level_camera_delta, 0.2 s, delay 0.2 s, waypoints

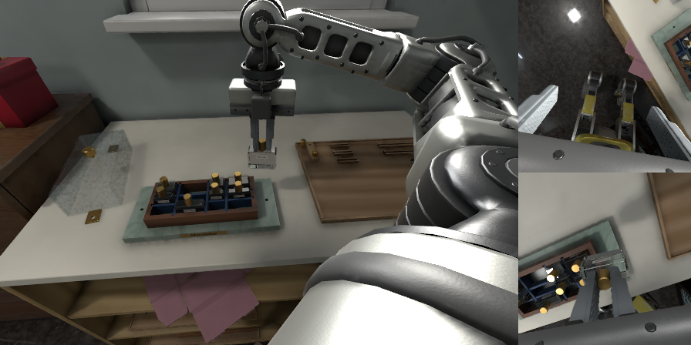R 7 263 383, 0 100 0, 100 0 -8, 15. L -299 48 68, 0 100 0, 69 0 72, 110. Base. Head -46 42. Camera 427, 0 67 74, 100 0 0

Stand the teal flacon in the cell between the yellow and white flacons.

R384493488500482501485 L500500500500500500500 B500500500 E505499
